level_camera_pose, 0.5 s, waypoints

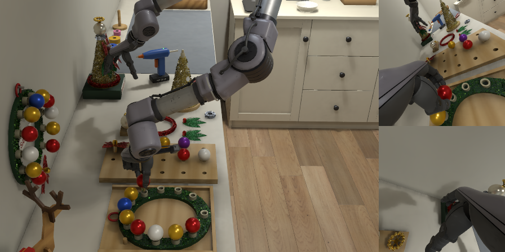R -239 771 1679, 0 100 0, -92 0 39, 96, tips 15 -12 123, 26 105 124, 5 106 125, -16 106 122, -40 102 103. L -120 857 1159, 0 100 0, 30 0 -96, 32, tips 14 -23 124, 23 -71 125, 5 -71 125, -12 -42 56, -28 -39 51. Base. Camera 935, 1 51 86, 100 -1 0
R440693670500600500408500539096t500500500i500500500m500500500r500500500l500500500 L470714540500600500530500404032t500500500i500500500m500500500r500500500l500500500 B500500500

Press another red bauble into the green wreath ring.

L471716540500600500530500404018t502477494i499512498m500510497r500501500
